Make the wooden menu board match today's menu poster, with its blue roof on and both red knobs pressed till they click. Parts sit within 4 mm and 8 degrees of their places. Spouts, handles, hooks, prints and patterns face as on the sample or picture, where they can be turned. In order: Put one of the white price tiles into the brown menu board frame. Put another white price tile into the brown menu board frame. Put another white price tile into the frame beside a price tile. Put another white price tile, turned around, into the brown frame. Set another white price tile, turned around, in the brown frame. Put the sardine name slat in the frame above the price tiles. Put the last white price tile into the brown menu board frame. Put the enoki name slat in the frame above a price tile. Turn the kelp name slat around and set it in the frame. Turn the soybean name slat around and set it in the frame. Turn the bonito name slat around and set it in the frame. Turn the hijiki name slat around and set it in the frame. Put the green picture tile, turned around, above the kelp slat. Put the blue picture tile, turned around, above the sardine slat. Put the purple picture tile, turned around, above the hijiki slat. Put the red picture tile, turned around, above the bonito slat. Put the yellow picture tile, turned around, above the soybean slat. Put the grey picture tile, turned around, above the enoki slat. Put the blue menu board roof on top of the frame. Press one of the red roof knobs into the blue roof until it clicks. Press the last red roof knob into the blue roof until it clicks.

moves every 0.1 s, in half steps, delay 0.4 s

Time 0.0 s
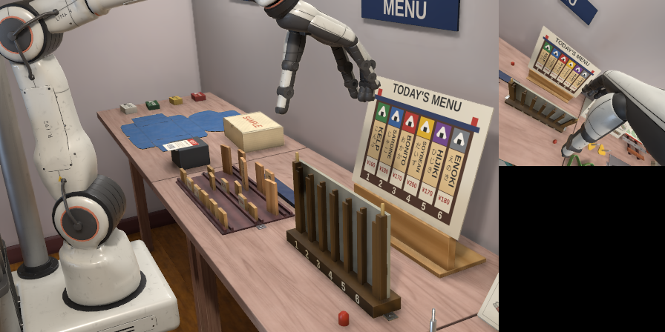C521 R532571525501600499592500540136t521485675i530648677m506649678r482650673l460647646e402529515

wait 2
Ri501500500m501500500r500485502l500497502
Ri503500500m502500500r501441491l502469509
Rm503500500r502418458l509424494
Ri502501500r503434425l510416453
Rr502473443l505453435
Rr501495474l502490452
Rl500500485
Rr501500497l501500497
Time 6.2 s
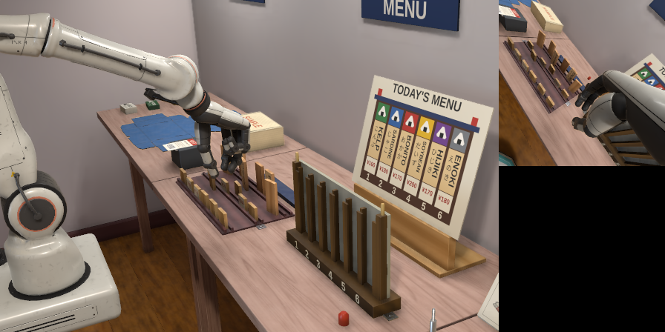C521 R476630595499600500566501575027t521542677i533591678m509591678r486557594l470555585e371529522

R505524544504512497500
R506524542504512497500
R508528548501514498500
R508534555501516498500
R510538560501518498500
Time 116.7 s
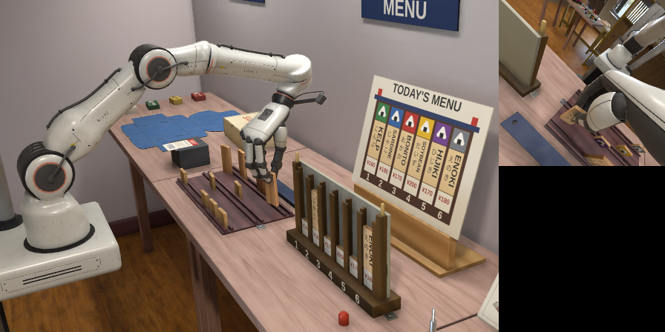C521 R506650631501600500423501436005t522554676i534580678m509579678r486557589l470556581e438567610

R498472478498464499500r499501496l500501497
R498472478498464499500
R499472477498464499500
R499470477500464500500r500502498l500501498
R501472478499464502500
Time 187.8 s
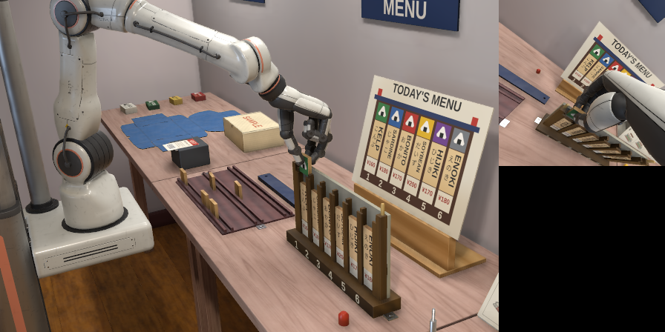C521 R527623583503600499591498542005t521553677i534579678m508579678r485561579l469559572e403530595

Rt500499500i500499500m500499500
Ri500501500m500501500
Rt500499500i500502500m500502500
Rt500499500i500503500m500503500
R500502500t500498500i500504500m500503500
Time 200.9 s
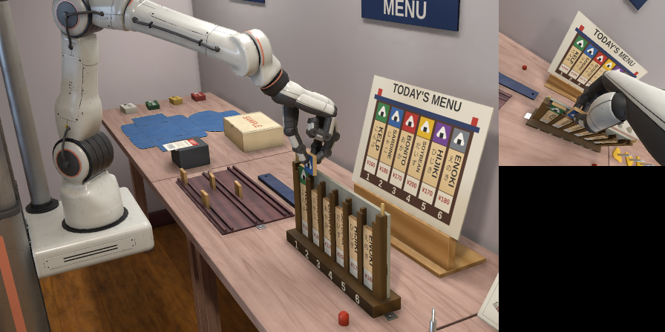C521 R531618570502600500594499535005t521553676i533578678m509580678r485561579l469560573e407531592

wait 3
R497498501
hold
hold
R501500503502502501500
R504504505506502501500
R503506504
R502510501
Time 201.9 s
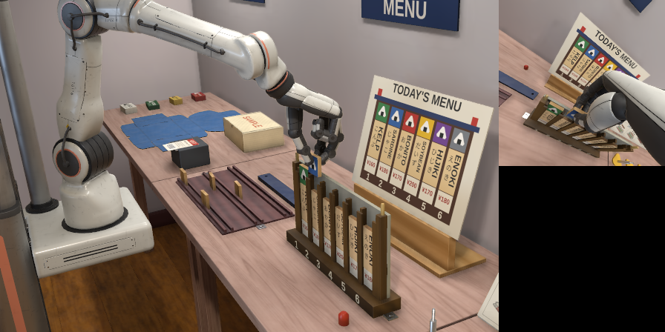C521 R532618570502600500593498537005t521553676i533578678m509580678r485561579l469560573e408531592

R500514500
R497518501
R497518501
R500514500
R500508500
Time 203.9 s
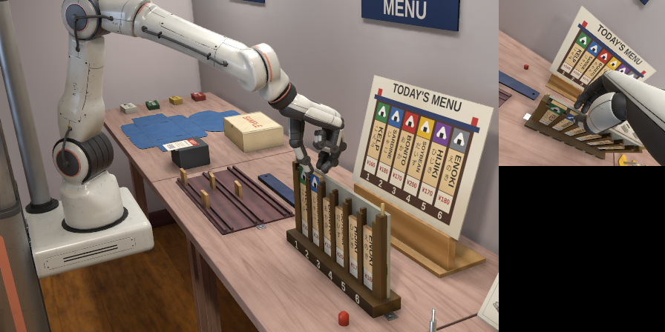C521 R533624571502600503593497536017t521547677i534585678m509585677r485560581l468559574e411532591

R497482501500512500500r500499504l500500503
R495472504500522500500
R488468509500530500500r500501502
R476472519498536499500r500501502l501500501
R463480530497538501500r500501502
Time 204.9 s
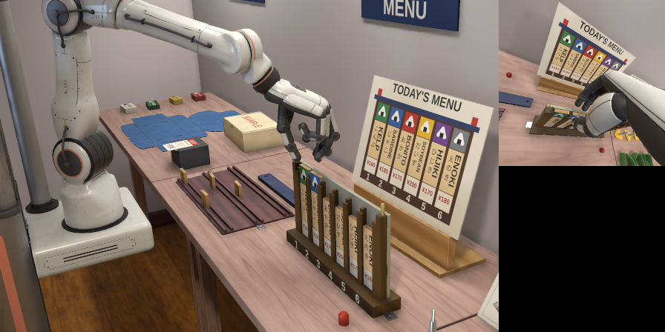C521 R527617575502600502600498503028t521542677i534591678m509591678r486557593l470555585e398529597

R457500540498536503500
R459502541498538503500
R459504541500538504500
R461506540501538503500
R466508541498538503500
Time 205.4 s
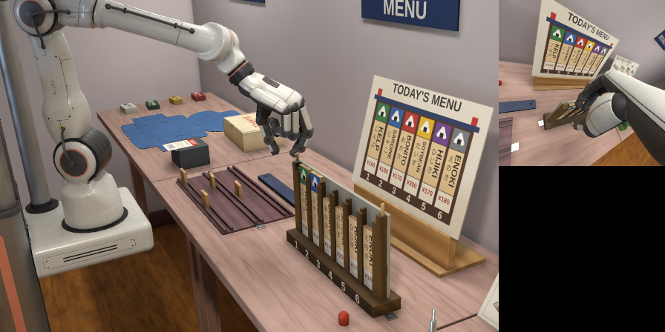C521 R515616586503600501595497469028t521542677i534591678m509591678r486557594l470555585e380529601

R468510542498538503500
R468510542500536504500
R469512542500536504500
R472514542500538504500
R474516543503538504500
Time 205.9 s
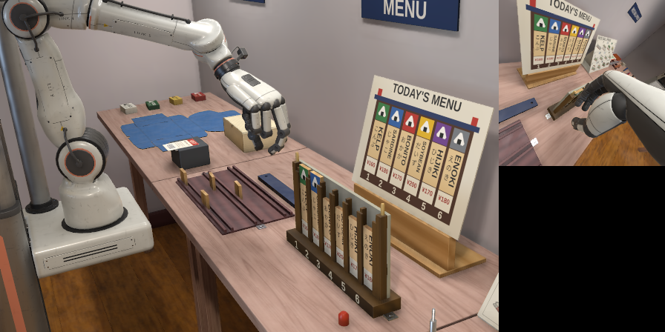C521 R504617597503600500578497437028t521542677i534591678m509591678r486557594l470555585e374530598

R476518544503538504500
R478520543500538504500
R480522544500538504500
R480522544502538505500
R480522544503538504500
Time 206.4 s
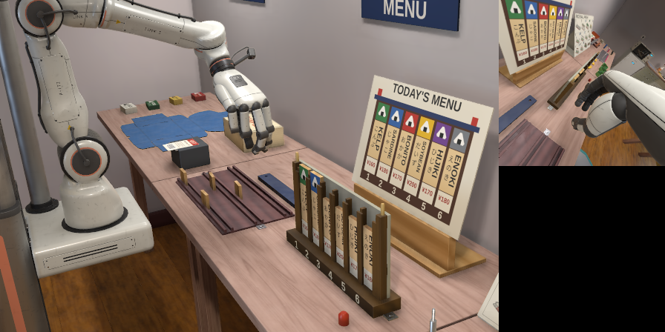C521 R497620609504600499551498414028t521542677i534591678m509591678r486557594l470555585e380529597

R485524544503538504500
R486526545503538504500
R486528545501538503500
R486528545501538503500
R489530544503538504500
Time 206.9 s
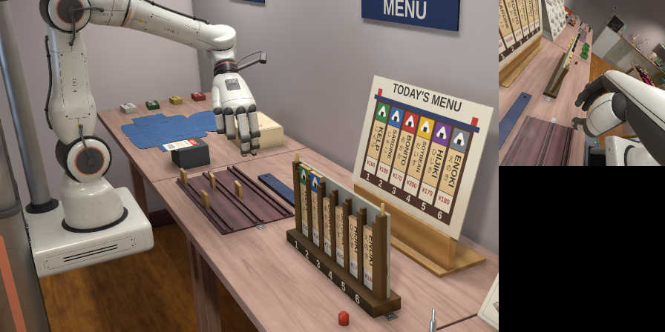C521 R492626620503600499517498402028t521542677i534591678m509591678r486557594l470555585e393529603

R492530543503538504500
R491530545503538502500
R491530545503538502500
R492528543502538501500
R492528543502538501500
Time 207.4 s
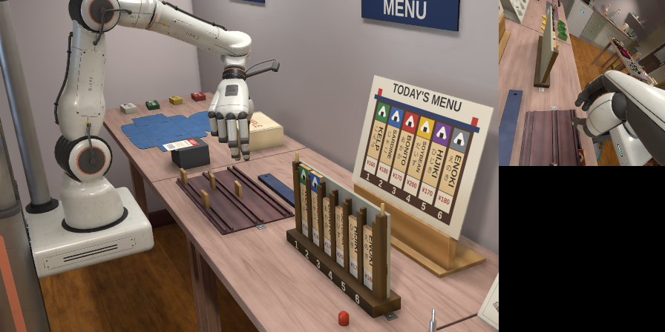C521 R489634633502600498481499402028t521542677i534591678m509591678r486557594l470555585e407531613

R491528545503538502500
R491530545503538502500
R492530543504538500500
R492528543504538500500
R491528545504538500500
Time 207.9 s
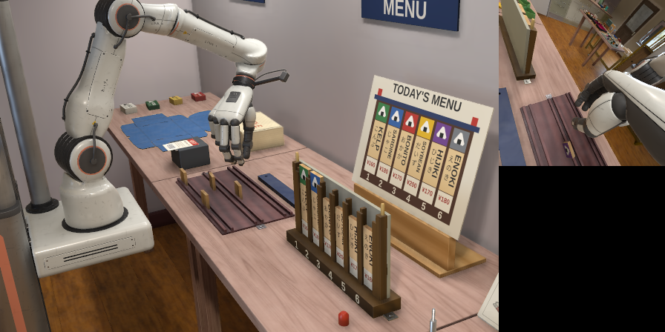C521 R487642645501600498447499415028t521542677i534591678m509591678r486557594l470555585e420537622

R492528543504538500500
R492528543504538500500
R492528543503538502500
R493524537504532500500
R493518528504526500500
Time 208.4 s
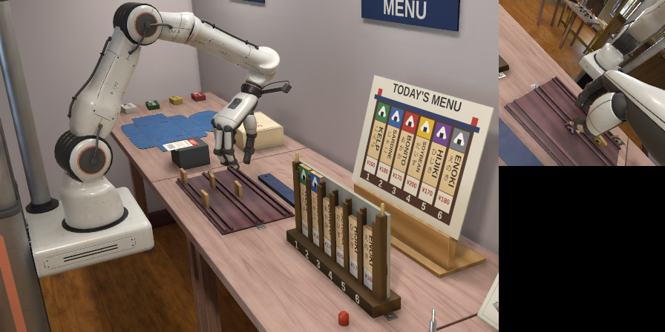C521 R485650658501600498421500439028t521542677i534591678m509591678r486557594l470555585e429543628

R495510518504518500500
R498504508
hold
hold
hold
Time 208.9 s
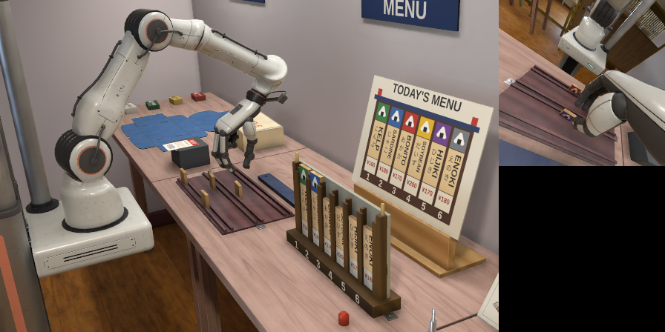C521 R483657668501600499406500465028t521542677i534591678m509591678r486557594l470555585e434548632

R499498497500500500500
R498504495t500501500i500498500
R493520484t500506499i499496499m500498499r500500499l500500499
R490536476t500501500i500499500m501500500r499500500l500500499
R491540479t500505499i500497499m500497499r500500499
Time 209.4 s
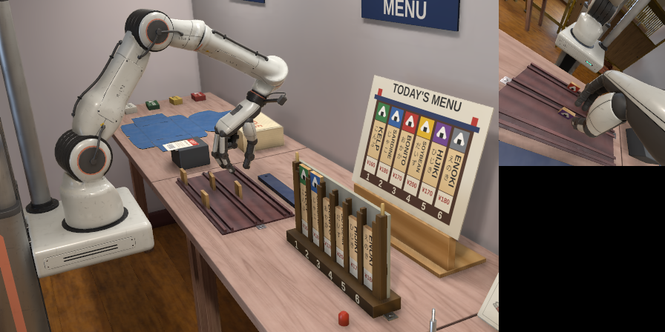C521 R483657668501600500406501467028t521542677i534591678m509591678r486557594l470555585e435548632

R493540487t500499500i501500500m500500501r500500501l501500500
R497538494t500501500i500499500m500499500
R499530497t500505499i499498500m500498500r500501498l500501498
R499518497t500502500i500497500m500496500r500500501l500500501
Rt500502500i500496500m500496500r500500501l500500501
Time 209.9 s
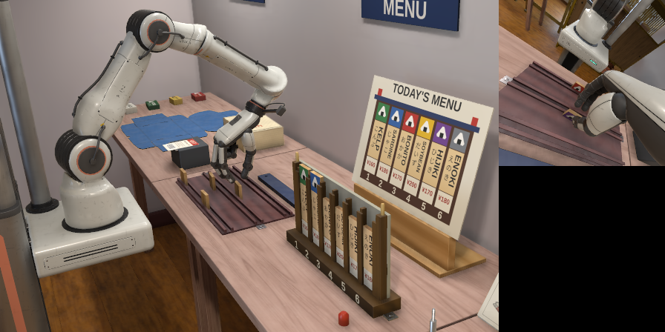C521 R481665665501600500406500467020t522546676i534587678m509589677r486557593l470555584e436548631

R498500499t500501501i500496500m500495500
Rt500502501i500496500m500495500
Rt500503500i500496500m500495500
Rt500505500i500496500m500495500
Rt500502500i500495500m500495500
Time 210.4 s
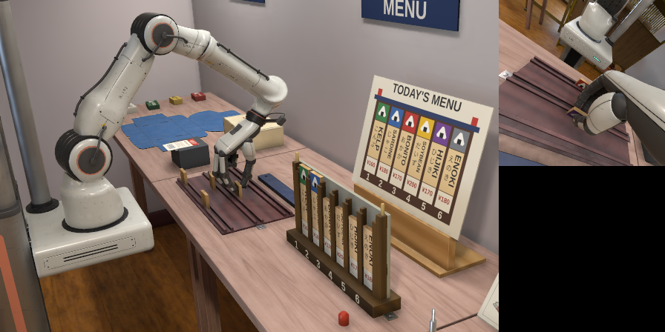C521 R481671664501600500406500467014t522549676i534584678m509585678r486557594l470556585e438551632

R499498497t500503499i500499499m500499499
R500498496t500509497i499497499m500497498r500500497l501500497
Rt501516495i498495498m499495497r500500496
Rt501515495i498494498m499494497r500500496l501501496
Rt501515495i499492497m499492496r500500496l501501496
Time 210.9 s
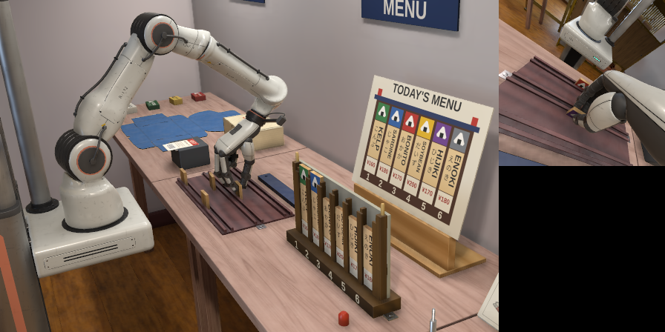C521 R481671664501600500406501467007t522550677i534578678m509578679r486557594l470556585e438551632

Ri499492497m500492497r500500496
Rr500501496l500501497
R499480497r500501496l500501497
R498458495500498500500
R504442481500486500500r499501496l500501497
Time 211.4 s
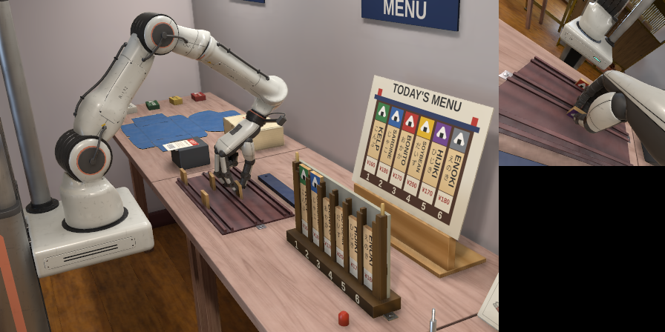C521 R481671664501600500406501467005t521553676i534579678m509579678r486557588l470557579e438550632

R509438464500474500500
R514444450500466500500r500501497l500501497
R514454446500462500500r500502498
R514458446497462501500
R514458446497462501500
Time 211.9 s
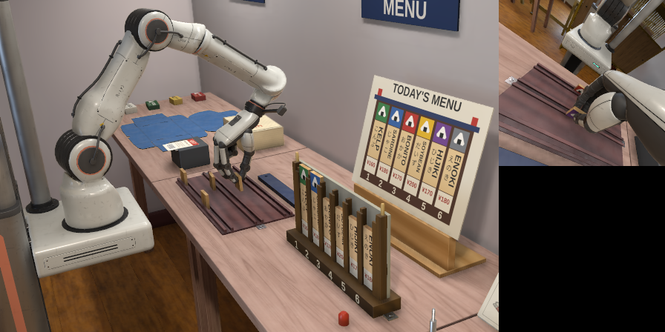C521 R482662662501600500408501460005t521553676i534579678m509579678r486558582l469558575e435548630

R514460446497462501500
R514460446497462501500
R514460446496462500500
R514460446497462498500
R514460446498462499500
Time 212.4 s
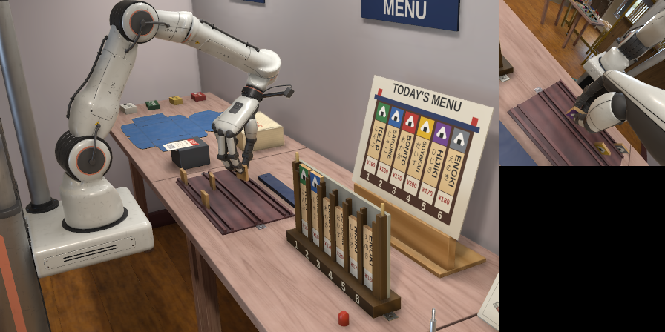C521 R486649648500600502428501431005t521553676i534579678m509579678r486560580l469559572e428541624

R514460446497462501500
R514460446497462501500
R514460446498460499500
R515458444497460498500
R515460444497462498500
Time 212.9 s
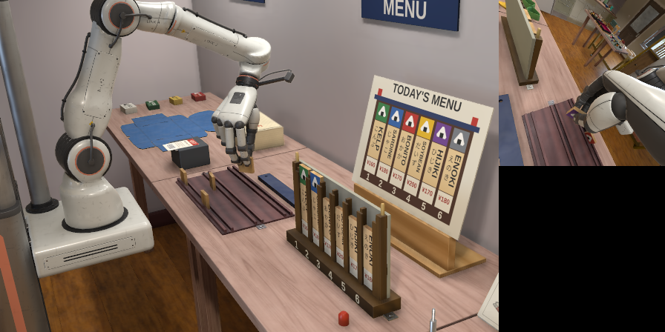C521 R491637632500600501460501409005t521553676i534579678m509579678r486560580l469559572e416534616

R517464445498462499500
R519466446498462499500
R519470446498462499500
R521472445498462499500t502514496m499492496r499501499
R521474445498462499500
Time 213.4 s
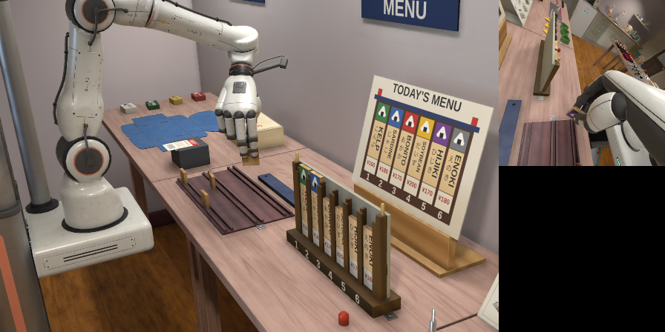C521 R494628619500600500491500400005t521553676i534579678m509579678r486560580l469559572e406531609

R523476446499462497500
R524480445499462497500
R526480446497462496500
R527482444497462496500
R529486443499462497500
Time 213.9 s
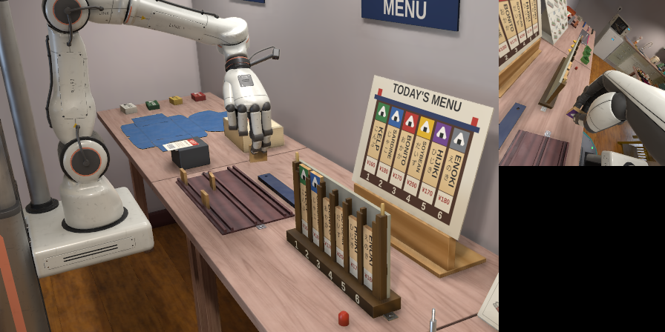C521 R501619603499600500531500405005t522552677i534579678m509578678r485561579l469559572e391529601

R529490443499462497500
R531490444499462497500
R533492445499462497500
R534496443499462497500
R534500443500464496500
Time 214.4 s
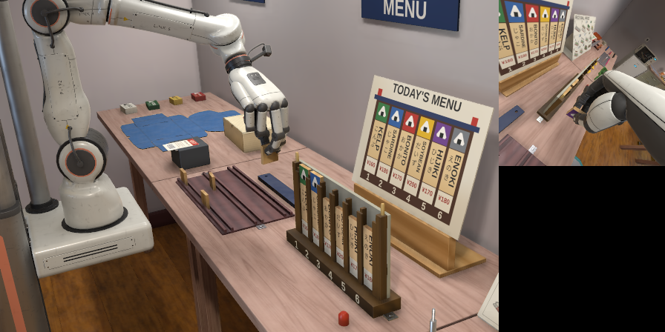C521 R508616590499600500560500420005t522552677i534579678m509578678r485561579l469559572e385529599

R537500443500462496500
R537498443498462495500
R537498443498464495500
R535498442500466496500
R535500442499466497500
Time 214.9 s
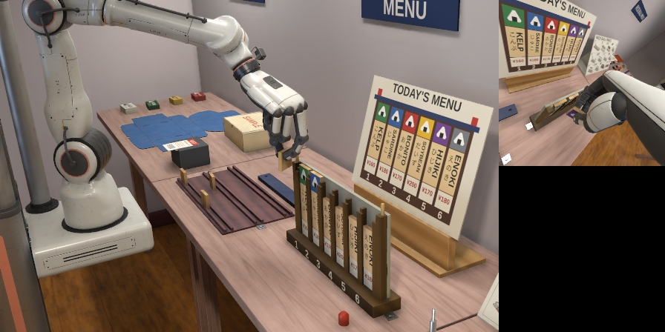C521 R517615575499600500584501446005t522552677i534579678m509578678r485561579l469559572e385529600

R535500442499464497500
R537500443500462496500
R538500441500462496500
R538500441502462497500
R537500443502462497500
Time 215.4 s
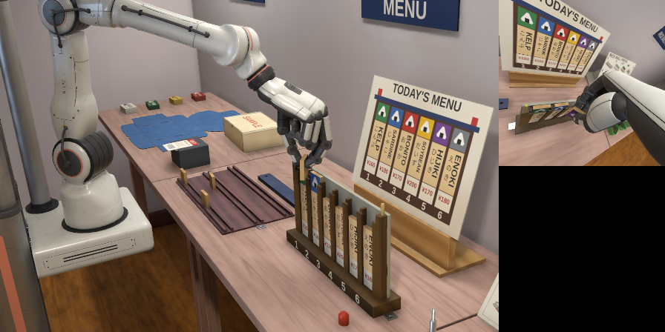C521 R526615559500600499597500477005t522552677i534579678m509578678r485561579l469559572e396529598

R537500443501464498500
R538502444501464498500
R541506447501464498500
R541508456501470498500
R538510469501478498500
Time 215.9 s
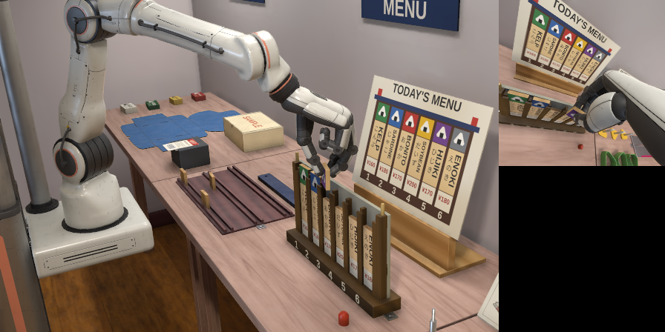C521 R536615544502600499599499514005t522552677i534579678m509578678r485561579l469559572e413533587

R525506484499486497500
R509502496
hold
hold
hold
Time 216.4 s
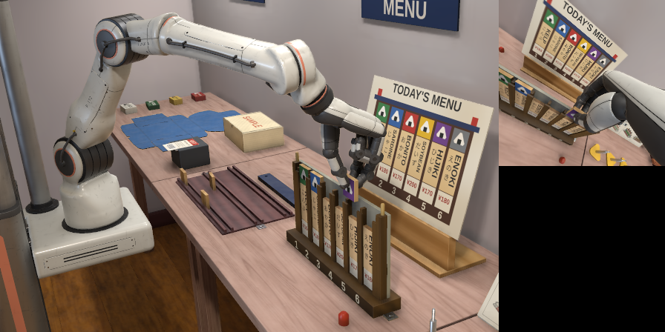C521 R547618532502600501591498541005t522552677i534579678m509578678r485561579l469559572e431544572

hold
hold
R498496503
hold
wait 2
R501502503501500503500
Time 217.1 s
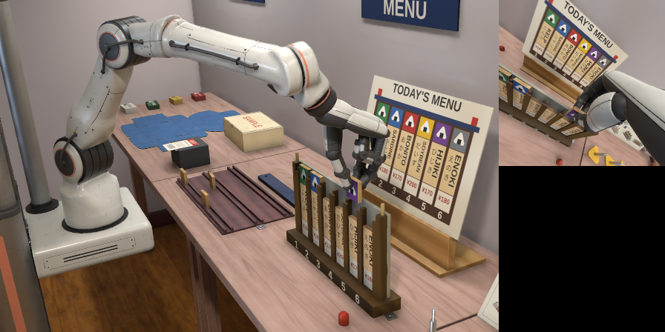C521 R548618532503600500591498542005t522552677i534579678m509578678r485561579l469559572e433546571

R504504505
R504506505
R501506503
R499512502
R496518503
R496518503
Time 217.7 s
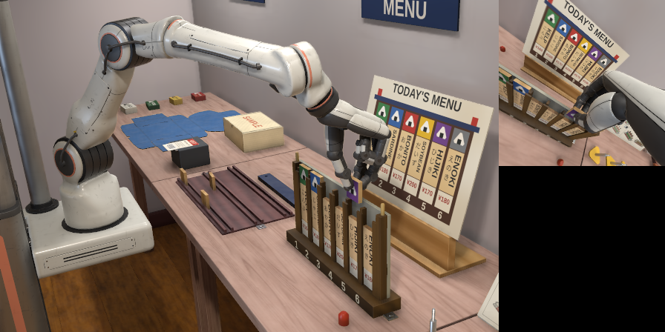C521 R549619532501600501591499542005t522552677i534579678m509578678r485561579l469559572e434547570

R497514501
R499506502
hold
hold
R497498501
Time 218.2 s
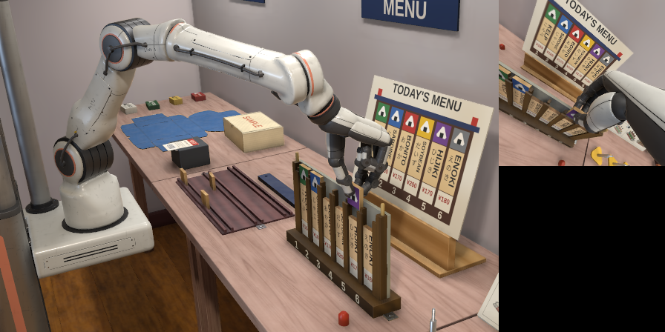C521 R549623533501600501591499542005t522552677i534579678m509578678r485561579l469559572e434547570

Rt501511497i499494498m500495498
R497500501t500504499i500498499m500498499
Rt500499500i500501500m500501500
Rt500499500i500502500
Rt500499500i500502500m500502500
Rt500499499i500503500m500503500
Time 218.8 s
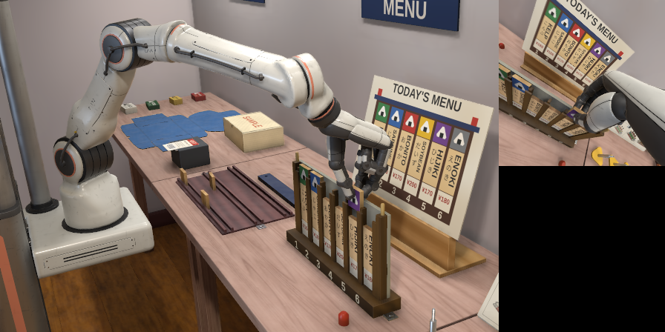C521 R549624533501600500591499542005t522552677i534579678m509578678r485561579l469559572e434547570

Rt500495499i500506500m500508500r500499502l500499502
Rt500492500i500509500m500513501r501496504
Rt500494500m500513501r500498508l501497507
Rm500505500r500499506l501499504
Rm500499500r500500504l502497505
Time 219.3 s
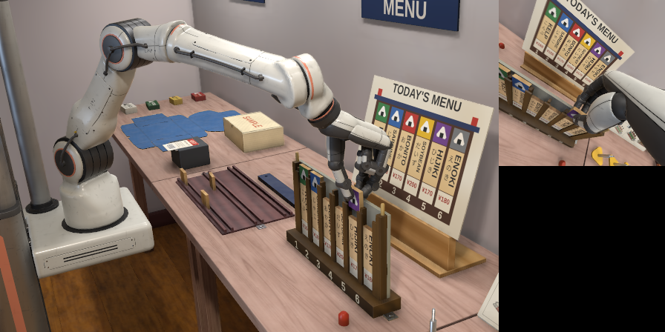C521 R549624533501600500591499542010t522549677i534581678m509580677r485561579l469559572e434547570

R497496501500502500500r500500503l501498504
R496484503500508500500r500500503
R494472506500516500500r500500503l500500502
R486464517500526500500r500500503l501501502
R476468530500532500500r500500503
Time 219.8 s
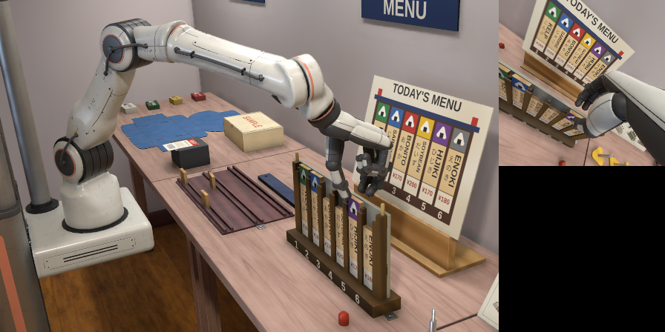C521 R549624533501600500591499542028t521543676i534590678m509592678r486557588l469556579e434547570

R466480545498536499500l500501502
R457492556497538501500
R454498561499538502500
R454498561499536502500
R455500560499536502500
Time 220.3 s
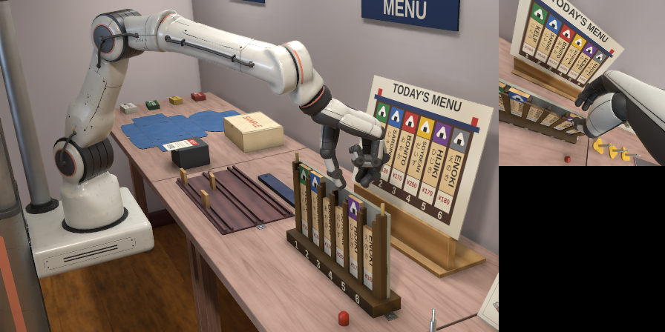C521 R546618537501600501598499521027t521542676i534590678m509591678r486557593l470555584e424538579

R455502560499538502500
R456504558499536502500
R457504556499534502500
R458506554499534502500
R457506556501536503500
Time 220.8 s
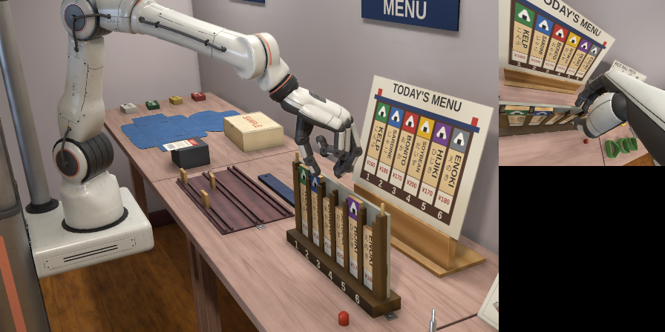C521 R535617551501600500599499489027t521542676i534590678m509591678r486557594l469556585e409531591

R458508554500536504500
R458510554500538504500
R458510554500538504500
R458510554501538503500
R461512554501538503500
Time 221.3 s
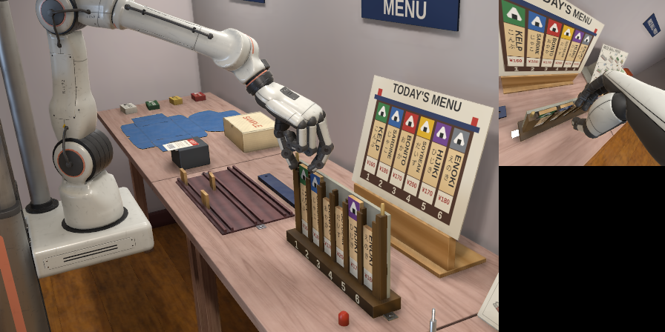C521 R524619567502600500590498456027t522542676i534590678m509591678r486557594l469556585e393529599

R459514553500538504500
R459514553500538504500
R459516553500538504500
R461516554500538504500
R461518554501538503500
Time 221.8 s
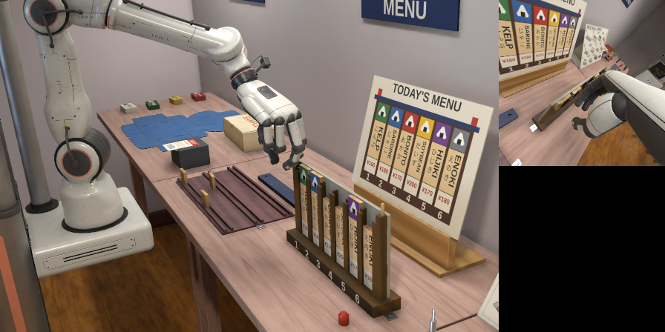C521 R513622582502600500568498427027t522542676i534590678m509591678r486557594l469556585e386529600

R461518554503538504500
R460518551502538505500
R460520551502538505500
R460522551503538504500
R461522554503538504500
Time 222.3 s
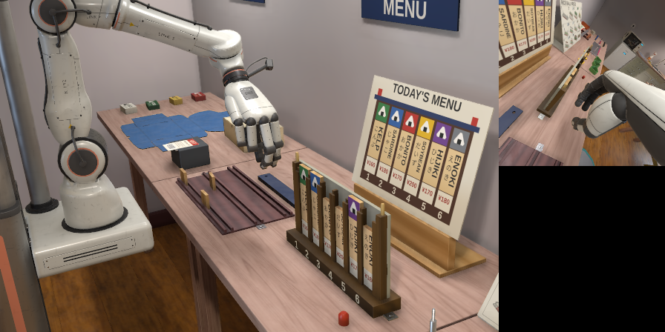C521 R502626596502600499538498408027t521542676i534590678m509591678r486557594l469556585e388528600

R462522552503538504500
R462522552503538504500
R462522552503538504500
R460526551503538504500
R460526551503540504500
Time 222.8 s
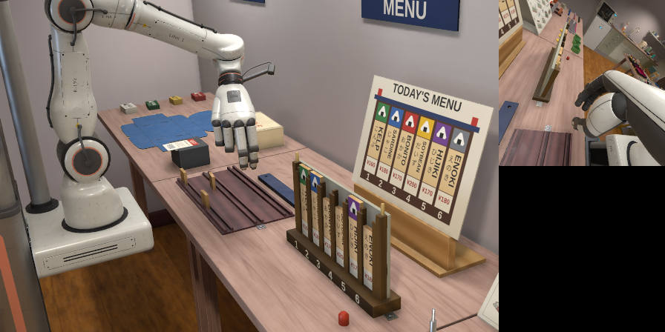C521 R491631610502600499504499400027t521542676i534590678m509591678r486557594l469556585e396529604

R462526552503540504500
R462526552503538504500
R462528552503538502500
R461528549503538502500
R461528549503540502500
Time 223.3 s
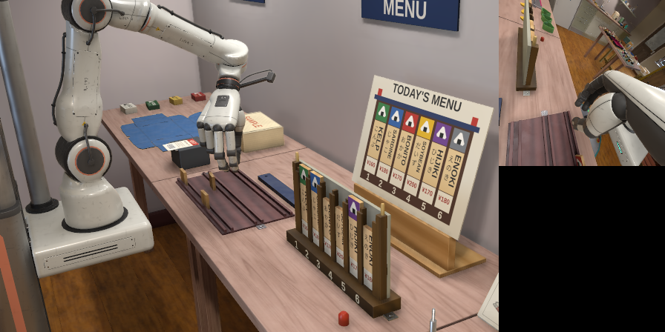C521 R481638624502600499469500405027t521542676i534590678m509591678r486557594l469556585e405530610

R463528550503540502500
R464530548503538502500
R464530548503538502500
R464530548503538502500
R465528547503536502500
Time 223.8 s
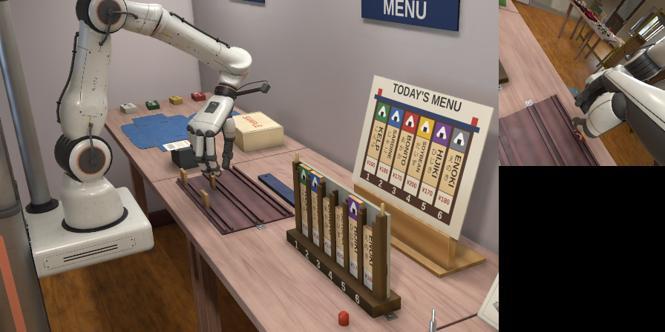C521 R471646638502600499437500422027t521542676i534590678m509591678r486557594l469556585e411533616

R471524539503530502500
R479518529503522502500
R487508516503512502500
hold
R499498502503502502500
